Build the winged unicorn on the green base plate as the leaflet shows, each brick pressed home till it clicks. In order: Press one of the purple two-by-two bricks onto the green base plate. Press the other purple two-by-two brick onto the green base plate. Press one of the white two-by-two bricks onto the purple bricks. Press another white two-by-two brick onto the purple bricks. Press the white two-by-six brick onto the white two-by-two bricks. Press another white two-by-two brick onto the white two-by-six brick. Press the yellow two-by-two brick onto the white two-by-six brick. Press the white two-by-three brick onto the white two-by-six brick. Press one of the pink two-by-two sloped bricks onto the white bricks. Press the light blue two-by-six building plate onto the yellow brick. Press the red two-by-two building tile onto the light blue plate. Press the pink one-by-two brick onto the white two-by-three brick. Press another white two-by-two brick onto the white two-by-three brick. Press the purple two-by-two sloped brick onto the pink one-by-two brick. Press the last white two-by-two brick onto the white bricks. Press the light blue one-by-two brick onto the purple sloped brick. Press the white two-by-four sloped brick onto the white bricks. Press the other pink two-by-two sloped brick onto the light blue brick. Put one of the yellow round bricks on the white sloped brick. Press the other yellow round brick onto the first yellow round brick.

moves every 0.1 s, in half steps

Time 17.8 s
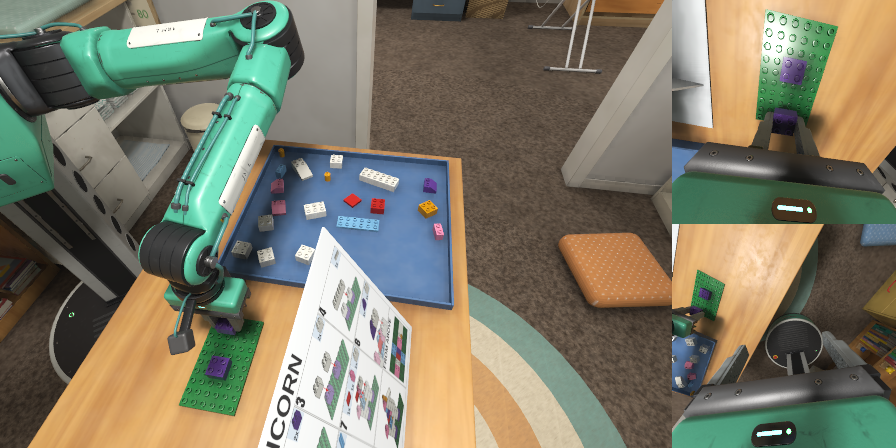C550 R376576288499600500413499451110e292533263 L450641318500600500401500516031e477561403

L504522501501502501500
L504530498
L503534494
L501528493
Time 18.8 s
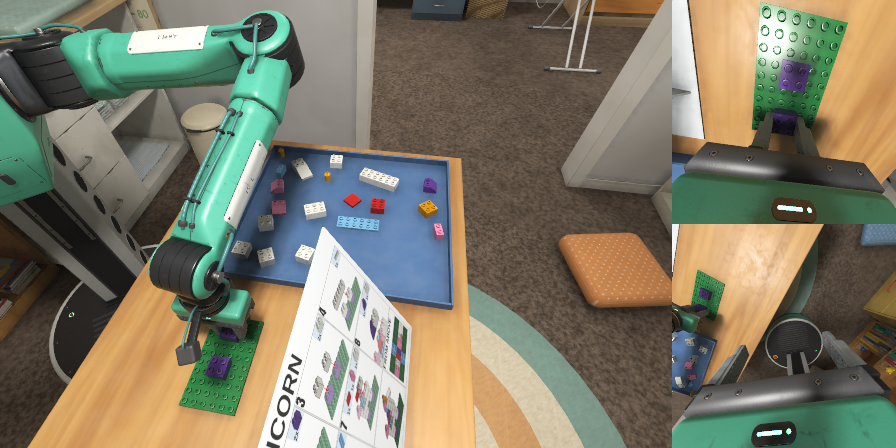C550 R376576288499600500413499451110e292533263 L450648317500600500401500517031e477564400

L504518501
L504524501
L504526501
hold
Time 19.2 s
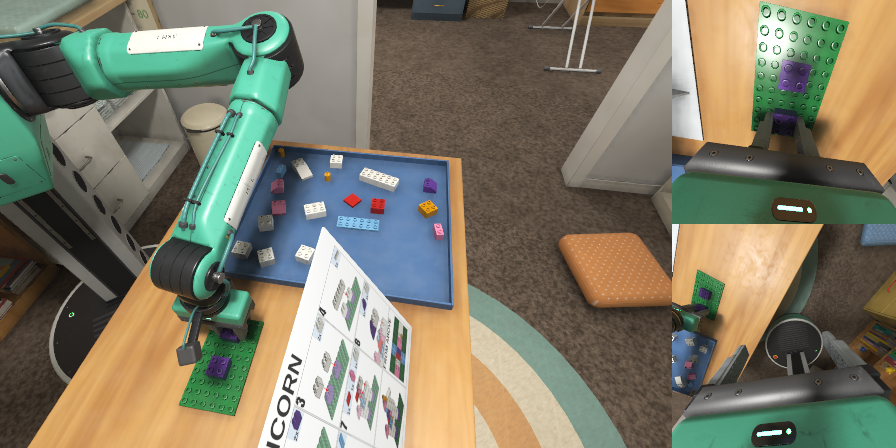C550 R376575289500600500413500451110e292533263 L450649317500600500401500517031e477564400

hold
L504516501
L503508500503500500510
L503506500501500499509
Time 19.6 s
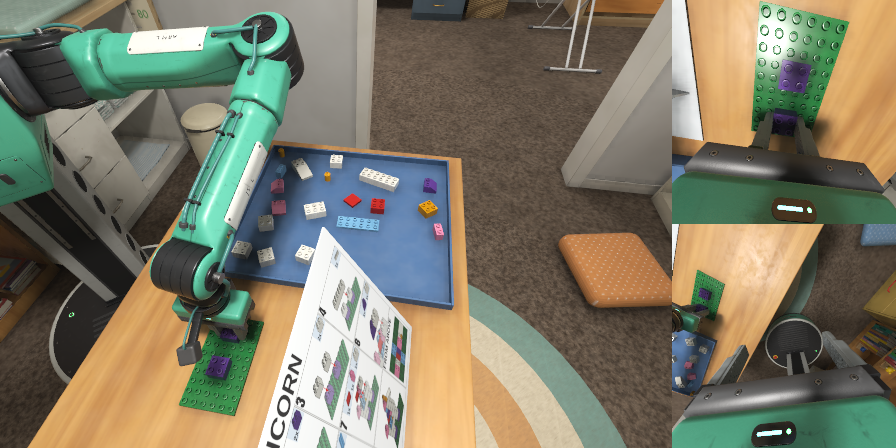C550 R376576288499600500413499451110e292533263 L450649317500600501401500517032e477564400

L503506500500500500500
Le498488496
L501500499
L501486499
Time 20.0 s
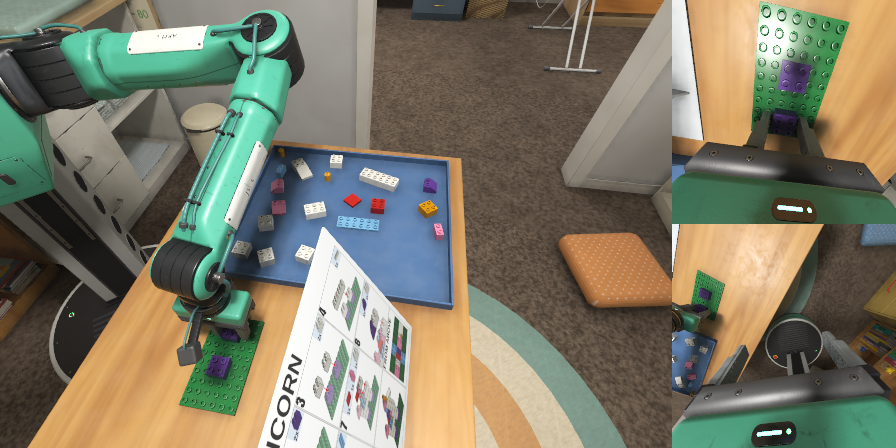C550 R376576288499600500413499451110e292533263 L450649317500600500401500517040e477563400

L503474500
L504464501
L504462507500496500506
L509472525500490500500
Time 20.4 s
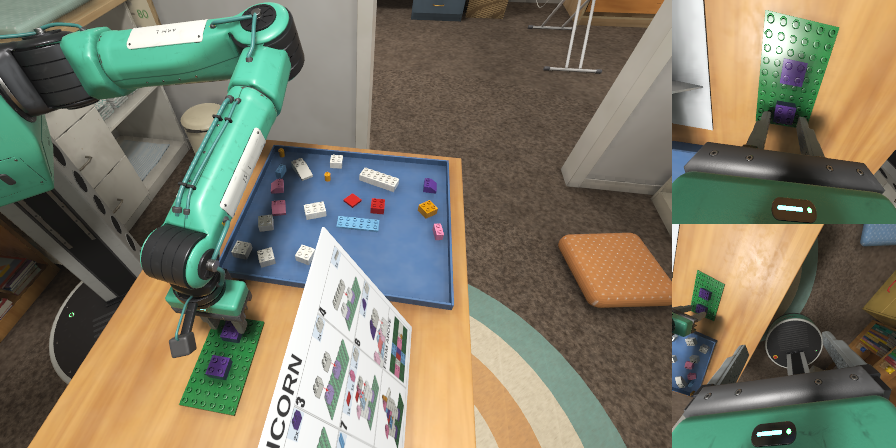C550 R376576288499600500413499451110e292533263 L450641318500600500401500516044e477561403

L514484546500484500500
L522492570500476500500
L527500588501470501500e499508598
L529504598500466500500e493512611
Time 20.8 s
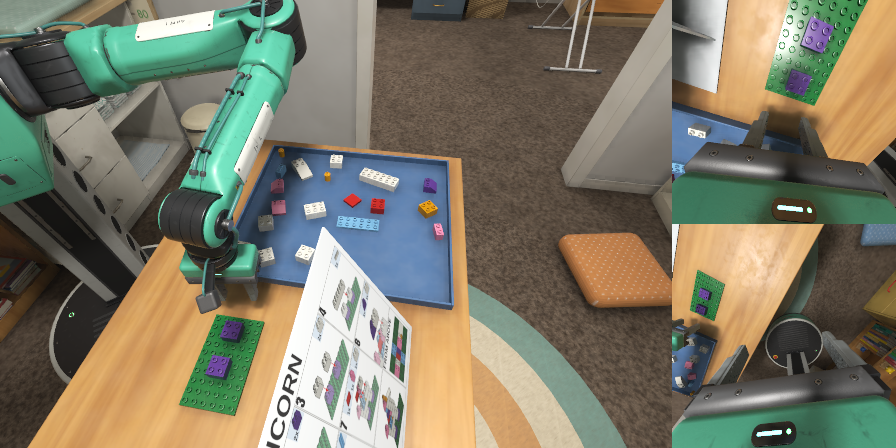C550 R376576288499600500413500451110e292533263 L455638332500600500400500498046e477562420

L529506601500466500500
L526510592501468501500
L524510577501472501500
L518510555500482500500
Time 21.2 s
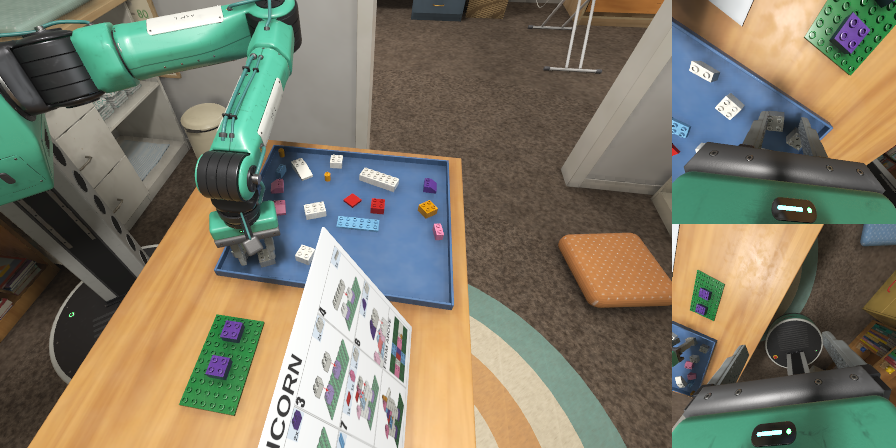C550 R376576288499600500413499451110e291533263 L460639353500600500403500474046e473568443

L511510532500490500500
L506508514
hold
hold
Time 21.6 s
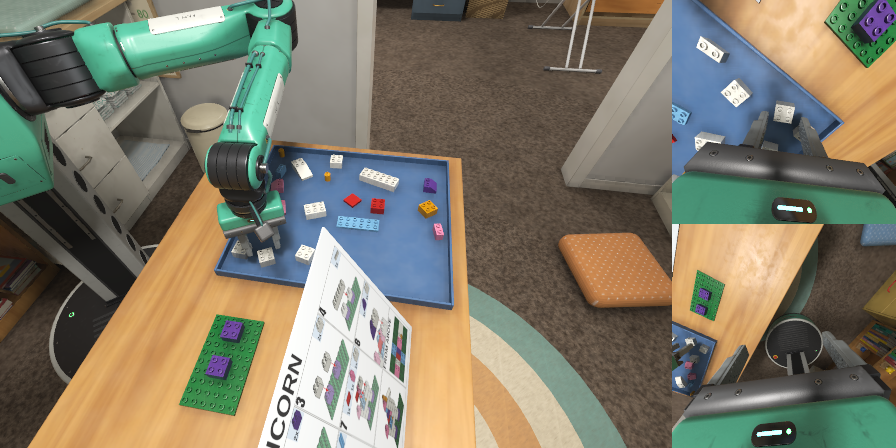C550 R376576288499600500413499451110e291533262 L461640357500600500405500470046e471570448

hold
L501522501500498500500
L500542503
L501548501
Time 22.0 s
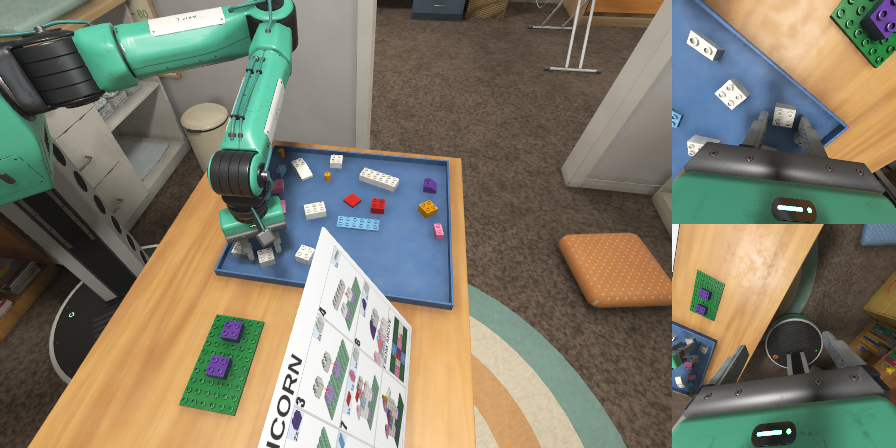C550 R376576288499600500413499451110e291533262 L461645358500600500405500469046e471570447

L503544500
L503528500
hold
hold
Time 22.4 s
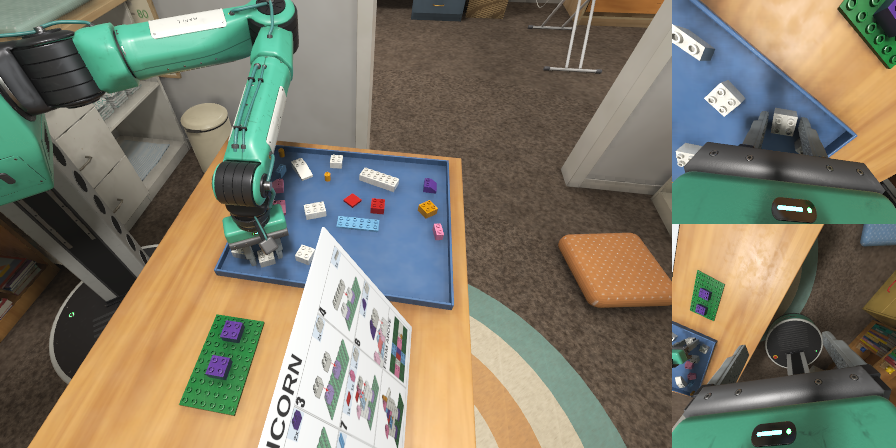C550 R376576288499600500413499451110e291533263 L461649358500600500405500469046e472571446

L504502498500500500460
L504504498500500500460
L503504500500500500466
hold
hold
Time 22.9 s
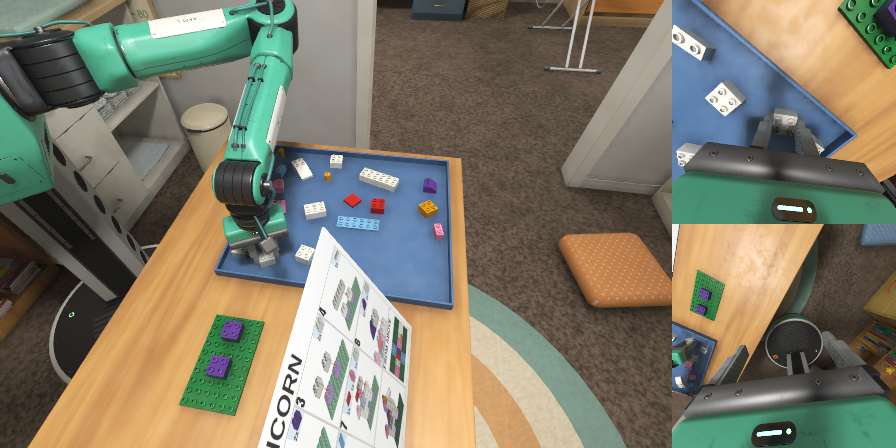C550 R376576288499600500413499451110e291533262 L461649358500600500405500469031e472571446

hold
L503488497
L503472497
L501462496
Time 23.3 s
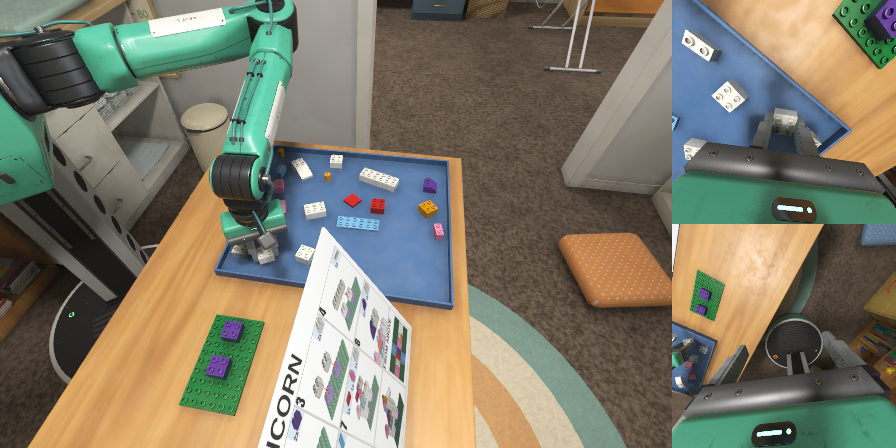C550 R376576288499600500413499451110e291533262 L461645357500600500405500469031e471570447

L500462492501502501500
L495470473501510501500
L491480451500516500500e515478451
L485488428500524500500e521466424
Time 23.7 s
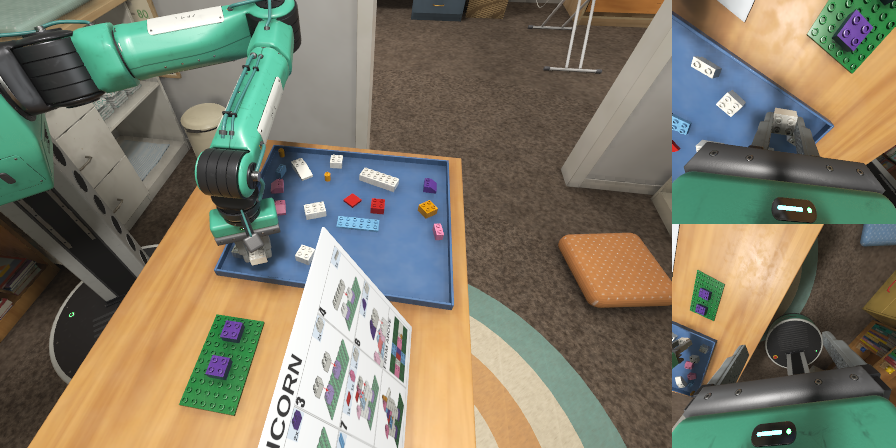C550 R376576288499600500413499451110e291533262 L459638350500600500403500478031e473568442

L480494410500532500500e522462403
L475500400500534500500
L477504399500534500500
L478510406499532501500
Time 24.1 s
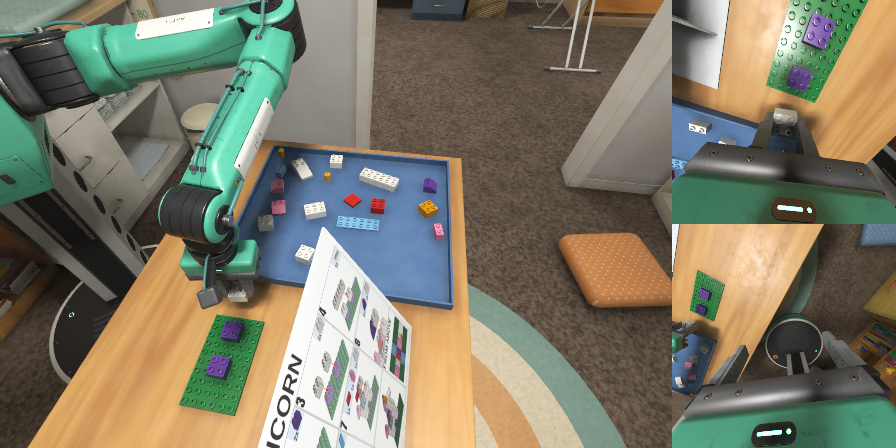C550 R376576288499600500413499451110e291533263 L453637328500600501400500503031e477561418

L483514421499528501500
L488518445499520501500
L493522466500512500500e497494459
L498516485e498492479
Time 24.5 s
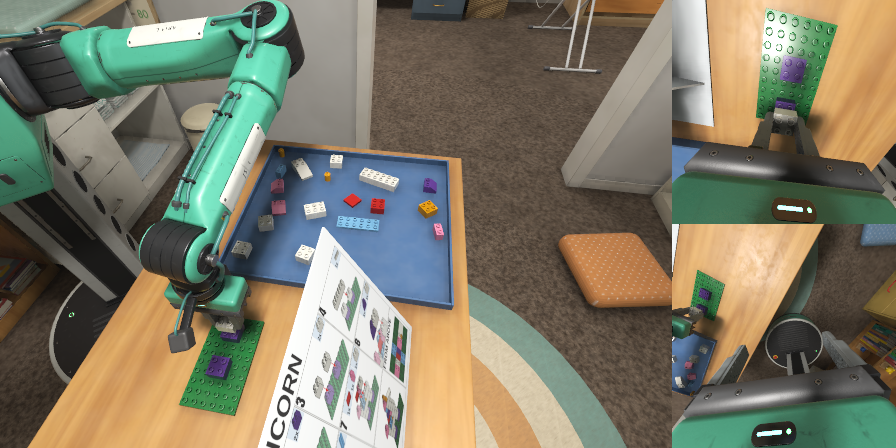C550 R376576288499600500413499451110e292533263 L450641318500600501401500517031e477561403

hold
L503504500
hold
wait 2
L504508496
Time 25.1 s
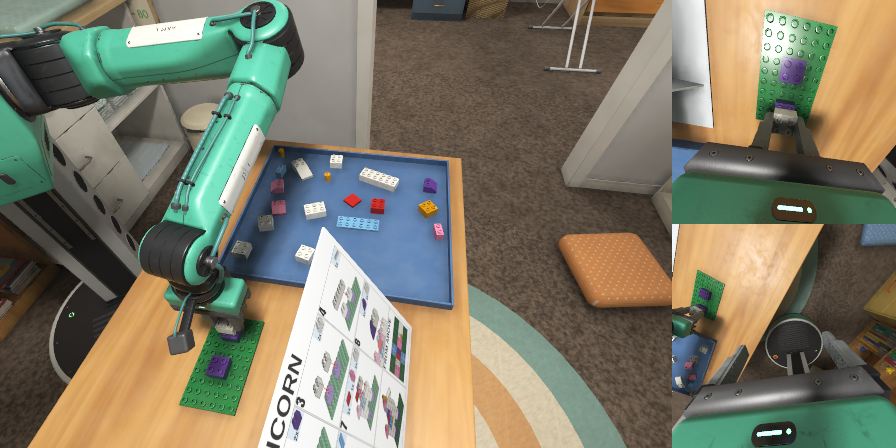C550 R376576288499600500413499451110e292533263 L450641318500600500401500517031e477560403

L504514496499502501500
L503516494
L503514494
L501510496
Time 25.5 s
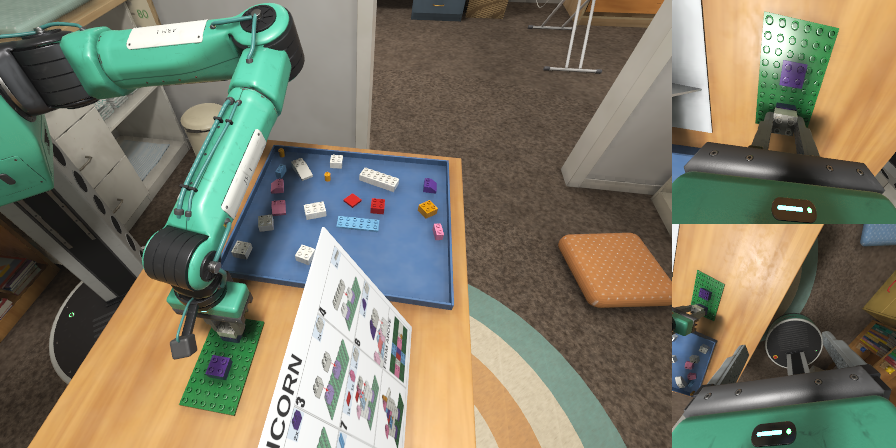C550 R376576288499600500413499451110e292533263 L451643317499600500402500517031e477561402

hold
hold
L503500503
L502494504
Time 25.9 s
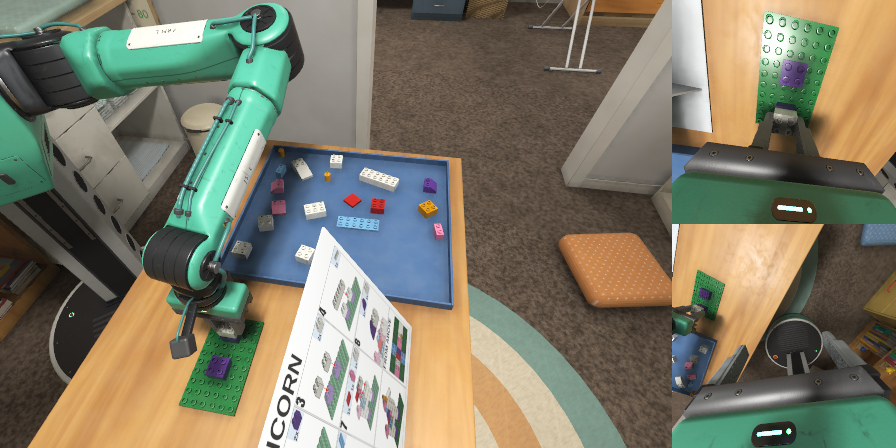C550 R376576288499600500413499451110e292533263 L451643317500600500402500517031e477561402

L501498501
L501506499
L501512496
L501512496
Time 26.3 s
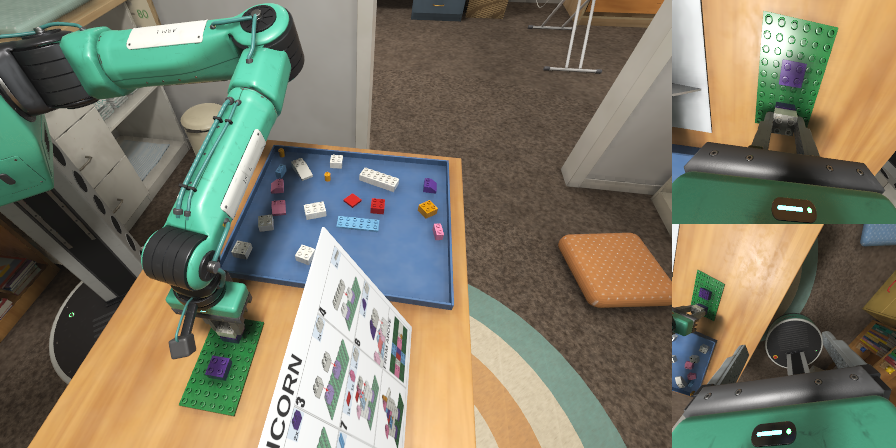C550 R376576288499600500413499451110e292533263 L450643317499600500402500517031e477561402

L503510497
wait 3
L503512500
L503518500
L504524501
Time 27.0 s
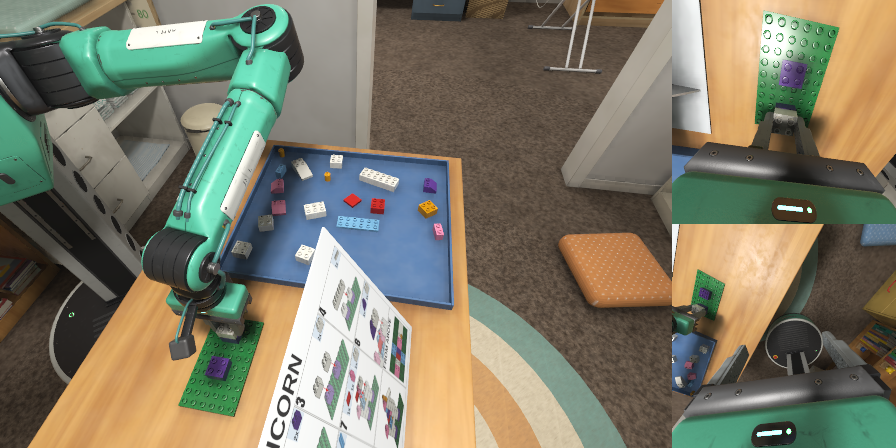C550 R376576288499600500413499451110e292533263 L450643317500600500402500517031e477562401

L504526501
L504524501
hold
hold
L504514501
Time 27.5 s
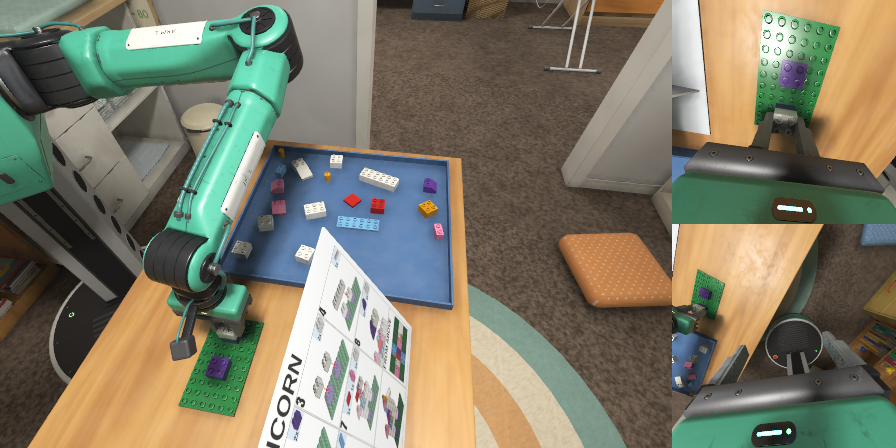C550 R376576289499600500413500451110e292533263 L450644317500600499402500517031e477562401

L503506500501500501510
L503506500501500501509
L501500499
L500484500e499482501
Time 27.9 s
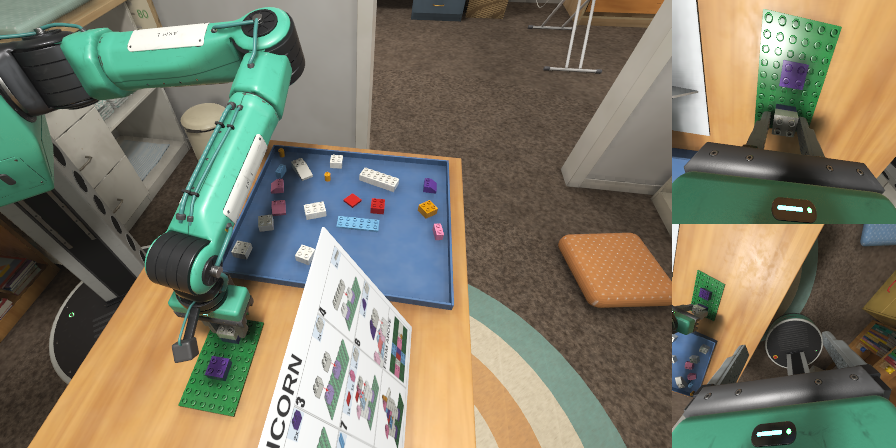C550 R376576288499600500413499451110e292533263 L450644316499600500402499517040e477562401

L503470500e497474503
L504462501e497476506
L505464510500498500506e499484516
L505474532500496500500
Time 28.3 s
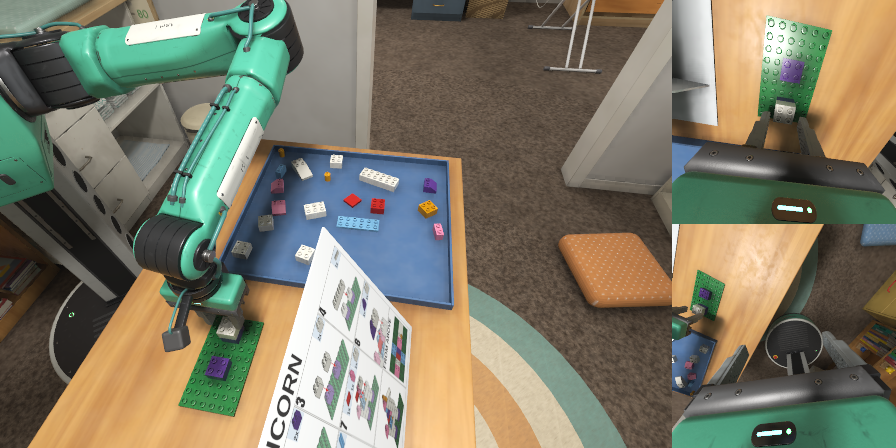C550 R376576288499600500413500451110e292533263 L450636318499600500401499517046e477559404

L509486558500492500500
L513498589500488500500
L514506611500484500500
L516510624501482501500
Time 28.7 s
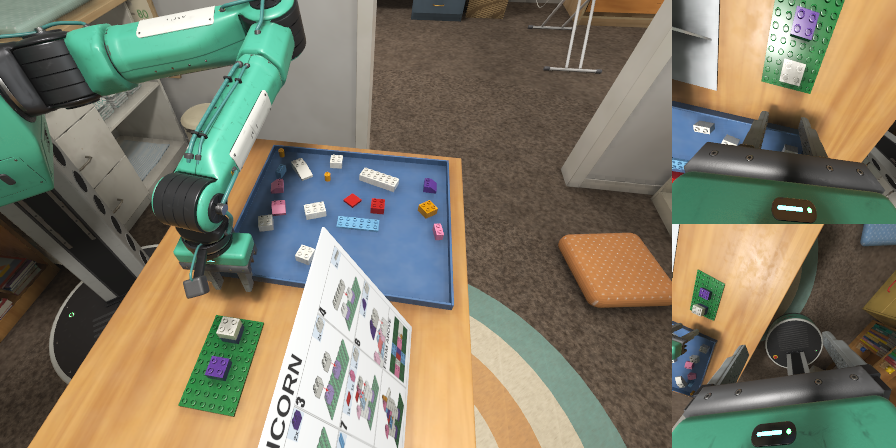C550 R376576288499600500413500451110e292533263 L453634336500600499400500508046e476562425

L516514627501482501500
L516516630503482500500
L516518627503482500500
L515518615501484501500
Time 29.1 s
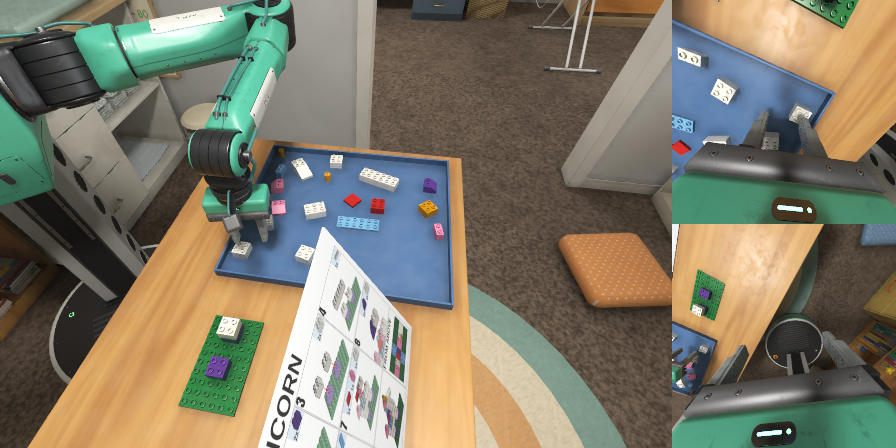C550 R376576288499600500413500451110e291533263 L456637364500600500400500494046e468573456

L513518597500488500500e434548606
L510518569501490499500e449538573
L509514541503494500500e468524544
L505510518
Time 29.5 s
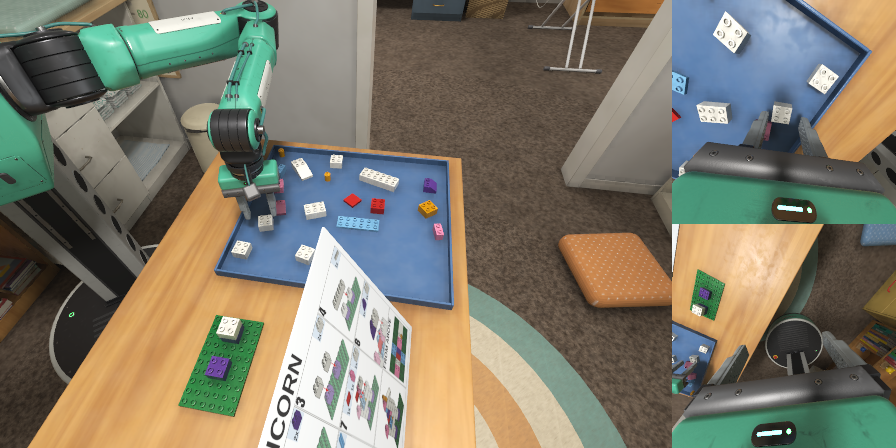C550 R376576289499600500413500451110e291533263 L457639380501600499401500487046e457581473

hold
L503504500
hold
hold
hold
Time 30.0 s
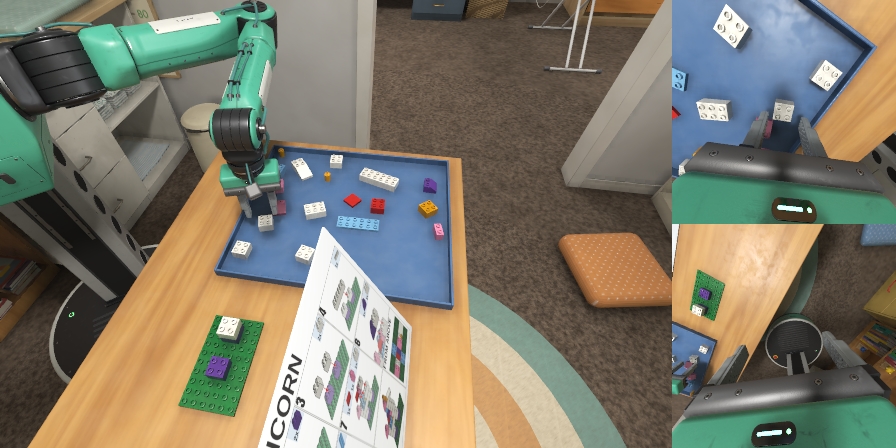C550 R376576288499600500413499451110e292533263 L458640381500600500401500487046e456581473

L504524498
L506544500
L506548500
L503542500
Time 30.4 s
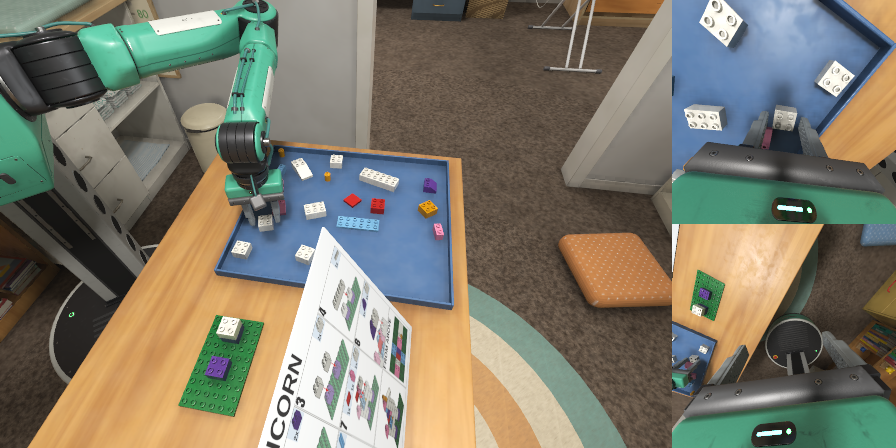C550 R376576288499600500413499451110e291533263 L458647381500600500401500487046e457580473

L503526500
L503512500
hold
L501504499500498500460
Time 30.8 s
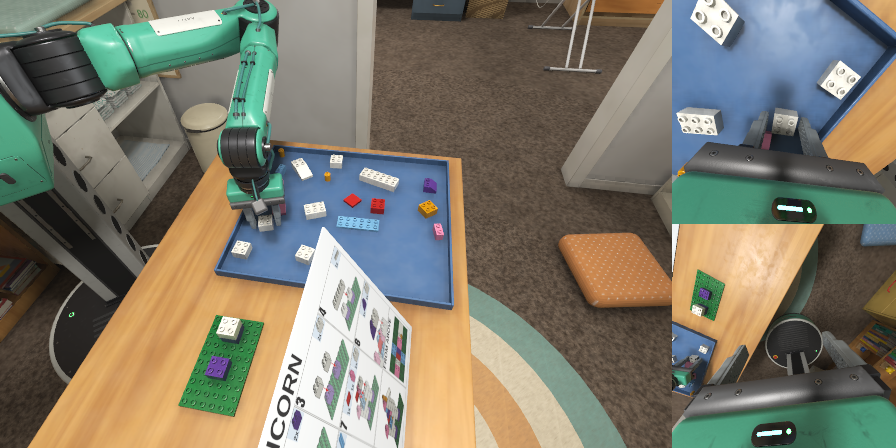C550 R376576288499600500413499451110e291533263 L458649382500600500401500486045e457579472

L501504499500498500460
L503504500499500501464
hold
L503504500500500500500
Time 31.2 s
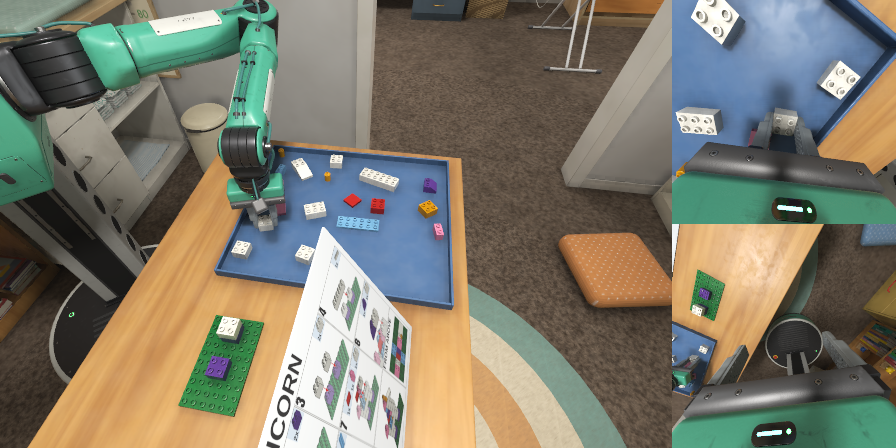C550 R376576288499600500413499451110e291533263 L458649382500600500401500486031e457580473

hold
hold
L503488497
L503472497
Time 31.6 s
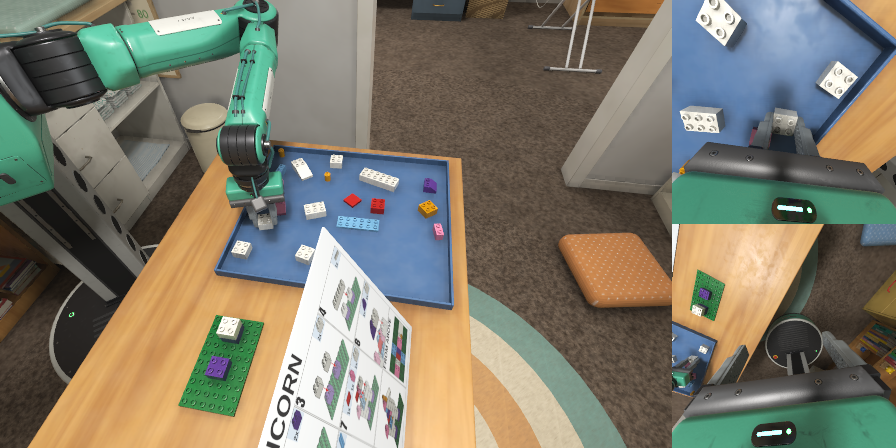C550 R376576288499600500413499451110e291533263 L458647381500600500401500486031e457580472

L501462496e494510503
L501460487e501508499
L499466466500504500500
L496474439501508501500
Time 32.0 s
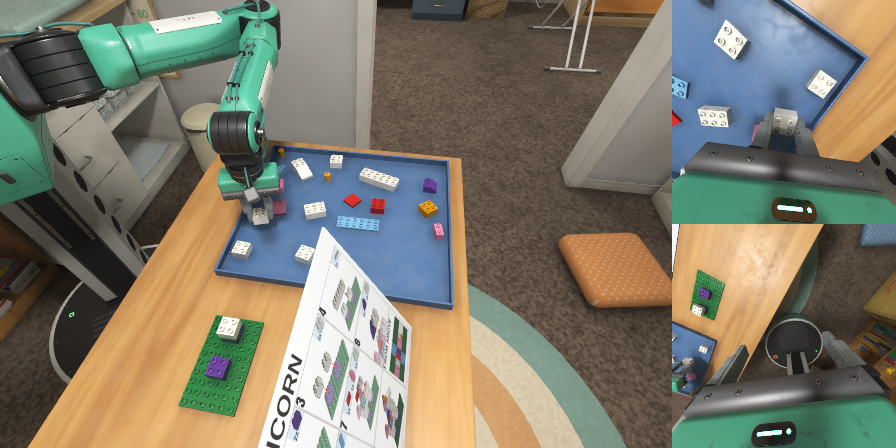C550 R376575289499600500413499451110e291533263 L458639378500600500401500487031e459579470

L492480408501510501500
L489484386500512500500
L487488373500514500500
L485490369497516500500
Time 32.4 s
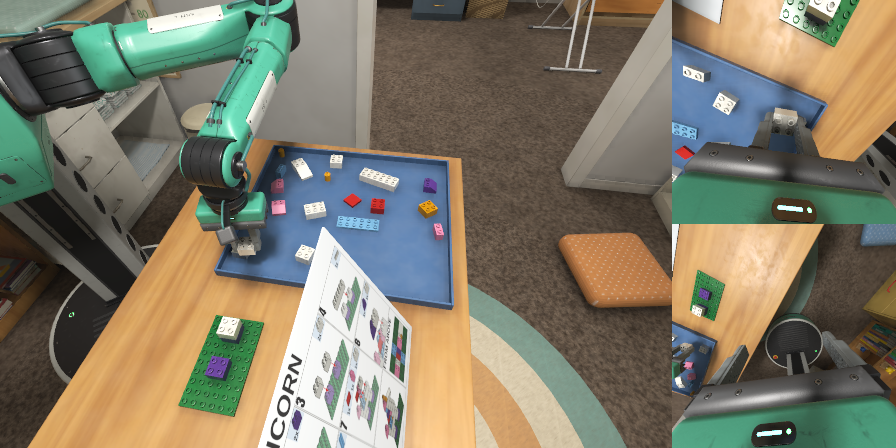C550 R376576288499600500413499451110e291533263 L454634351500600501400500498031e472568444

L485494369497514500500e530446356
L487496370497514500500e516448354
L487498367499516501500
L487502370500514500500
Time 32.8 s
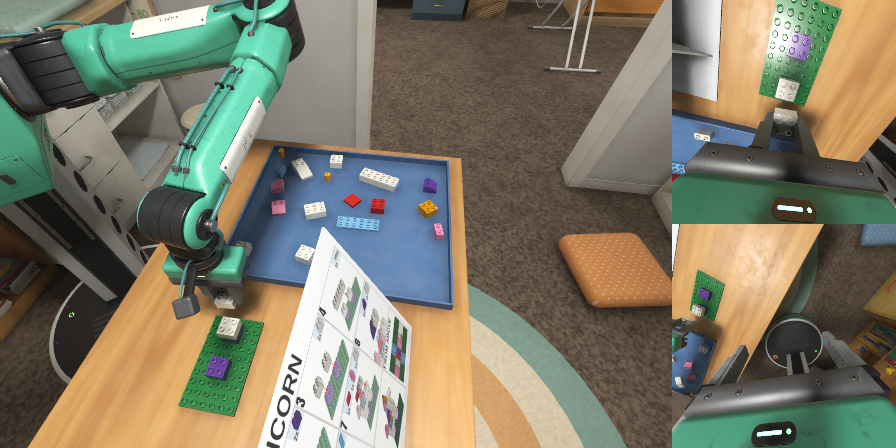C550 R376576288499600500413499451110e292533263 L450633322500600501400499509031e477558412

L490506381499512499500
L492510400497512500500
L496518431497508500500
L500522459499504499500e490498455
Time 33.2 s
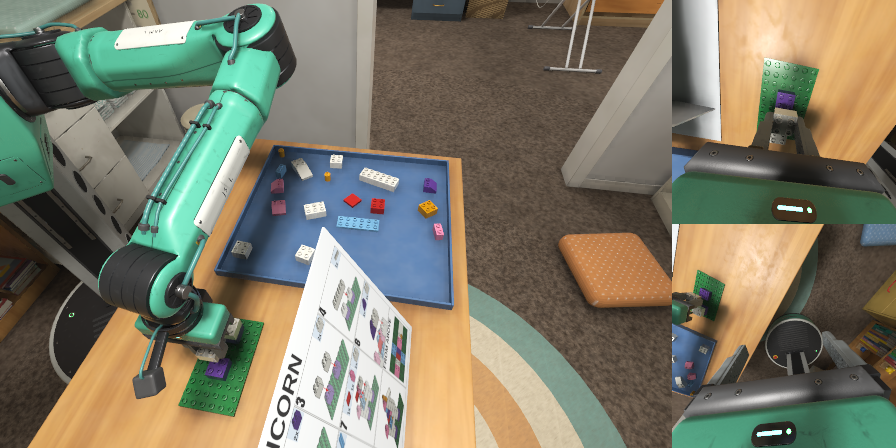C550 R376576288499600500413499451110e292533263 L448635303500600500401500516031e474558390

L504516481500502500500e493496475
Le495492487
hold
hold
L501504499
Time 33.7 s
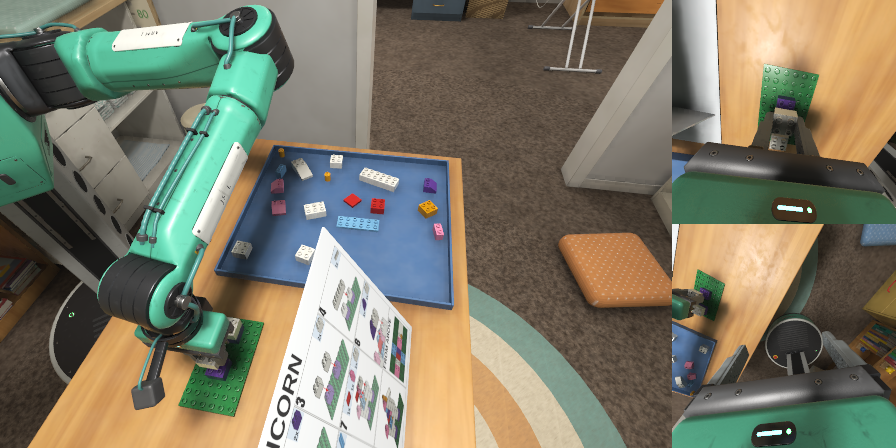C550 R376576288499600500413499451110e292533263 L448636302500600500401500517031e474557387

hold
hold
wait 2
L501512501
L500522503
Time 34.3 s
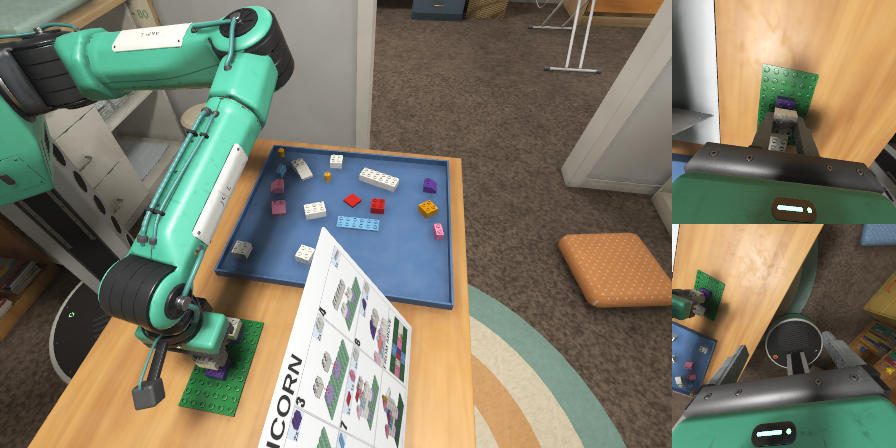C550 R376576288499600500413499451110e292533263 L447637302500600500401500517031e474557387

L501532499
L501536496
L503528494
L503518494
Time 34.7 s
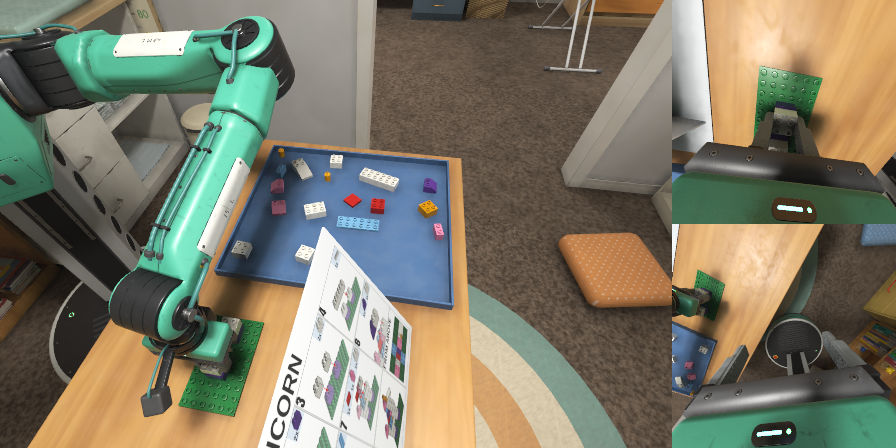C550 R376576288499600500413499451110e292533263 L447643301500600500401500517031e474560386

hold
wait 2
L503510500
L501518501
L501524501
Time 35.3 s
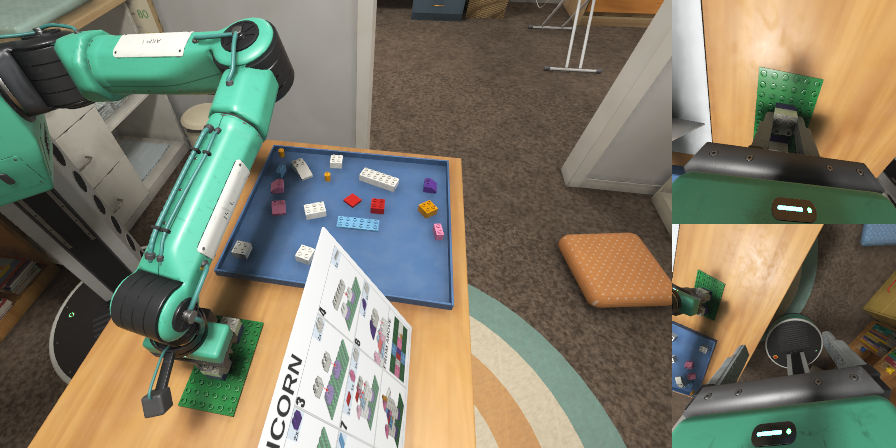C550 R376575288499600500413500451110e292533263 L447644301500600500401500517031e473561385

L503526503
L503524503
hold
hold
L501514501
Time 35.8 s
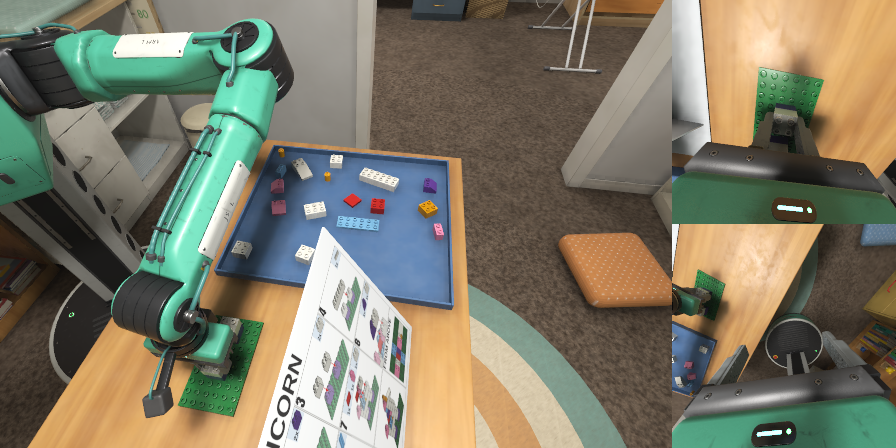C550 R376576288499600500413500451110e292533263 L447644301500600500401500517031e474561385

L501508501501500501510
L500506500501500501509
L501504499
hold
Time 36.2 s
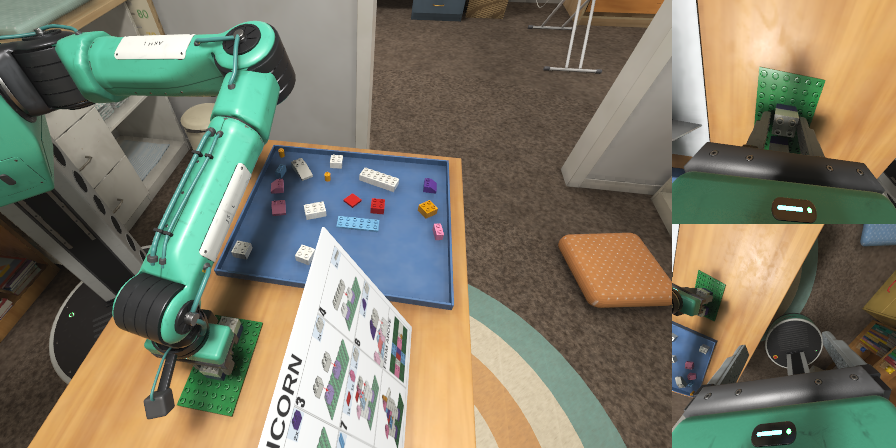C550 R376576288499600500413499451110e292533263 L447645301500600500401500517040e474562385

L503498500
L503486500
L503472500e497476500
L504464501
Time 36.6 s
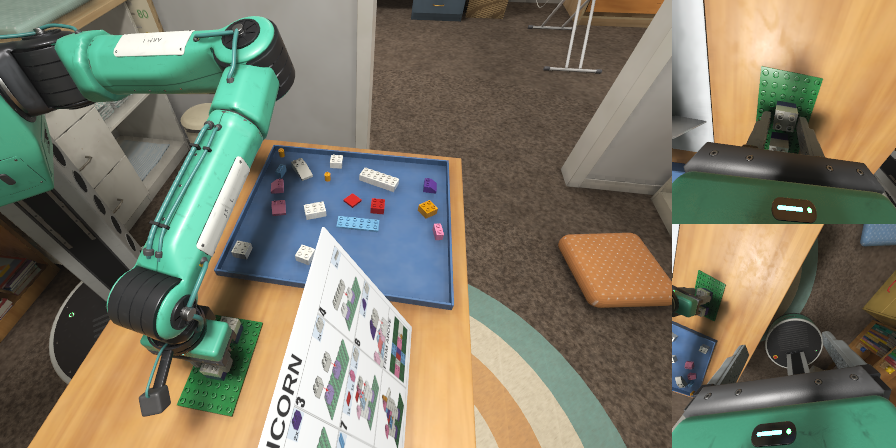C550 R376576288499600500413499451110e292533263 L447641301500600500401500517040e474559386

L507464507500498500506
L521472525500492500500
L536482547501484501500
L554490574501476501500
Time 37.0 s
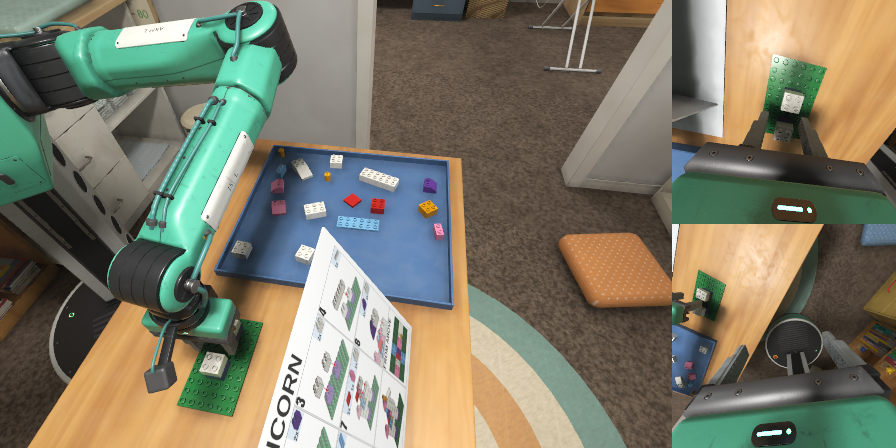C550 R376576288499600500413500451110e292533263 L451634307500600500401500510046e475557394

L567496595500470500500e512500607
L575502605500468500500e507506616
L575504608500468500500e500516617
L575508608501466501500e493524619
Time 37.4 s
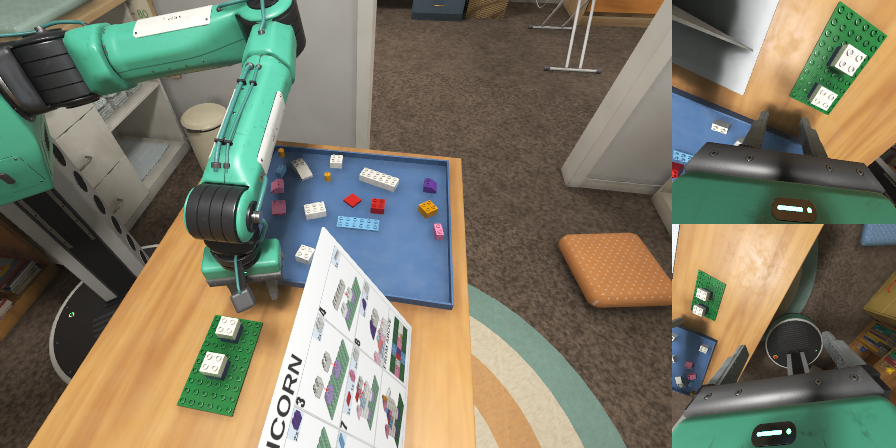C550 R376575288499600500413499451110e291533263 L466633329500600500401500487046e477560420

L575510608503466500500e486528615
L575512608501466499500e479532611
L577512608500466500500
L576512609501466501500
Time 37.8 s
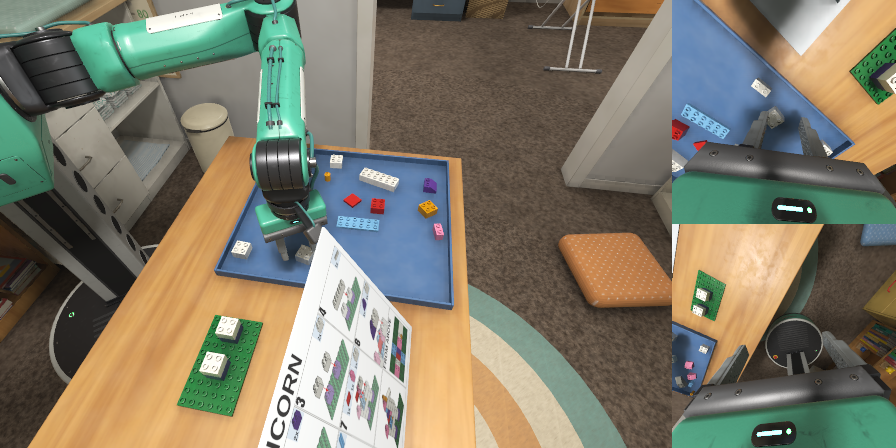C550 R376576288499600500413500451110e291533263 L483634353500600499408499461046e472567444

L576514609503466500500
L576514606501466499500
L576514606501466499500
L575514608500468500500e457534569
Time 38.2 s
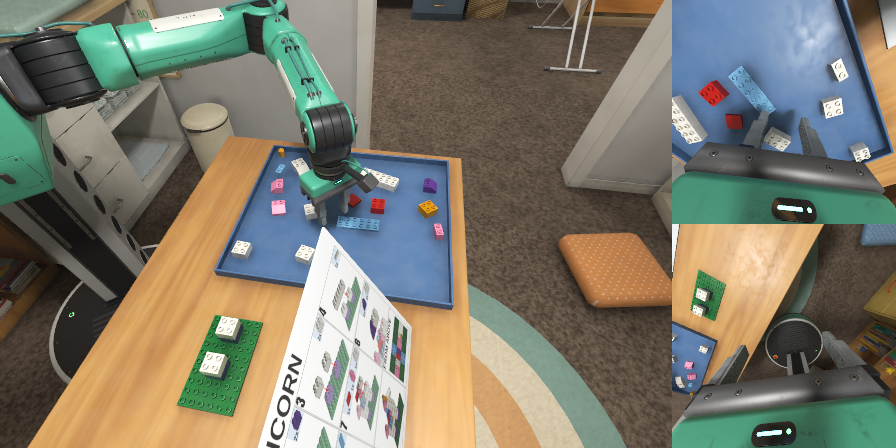C550 R376576288499600500413500451110e291533262 L499636377500600500421500438046e464575462

L576514609500468500500e460534561
L577514608501466499500e465534547
L575514605503466500500
L567512595500470500500
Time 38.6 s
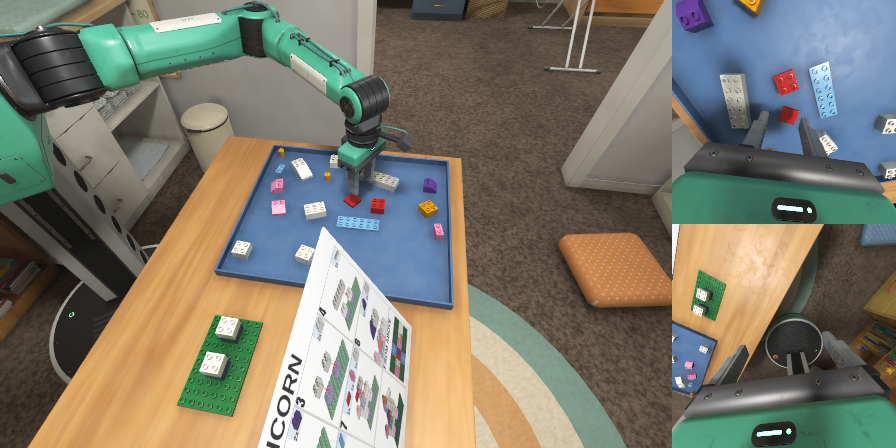C550 R376575288499600500413499451110e291533262 L516638401500600500439499420046e458581472

L558512581501474499500
L543510556501482499500
L527510533501490499500
L515506514
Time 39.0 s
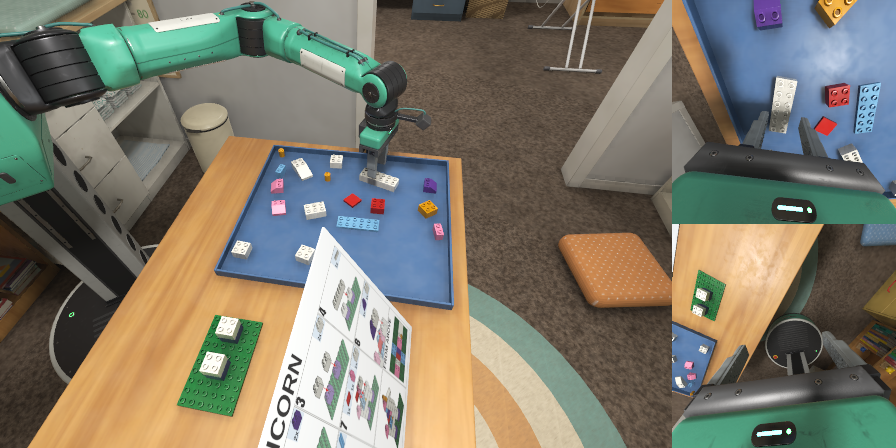C550 R376576288499600500413499451110e291533262 L525640415500600500452500413046e456582474

L506504503501498501500
hold
L504506498500500500500
hold
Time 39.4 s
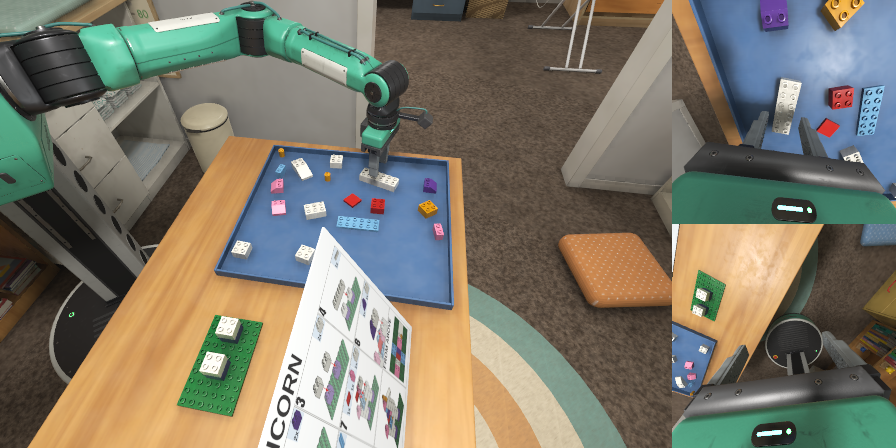C550 R376576288499600500413499451110e291533262 L525640416500600500452500412046e456582474

L504508498
L507522496
L510540493500502500500e500506500
L508548494e499508501
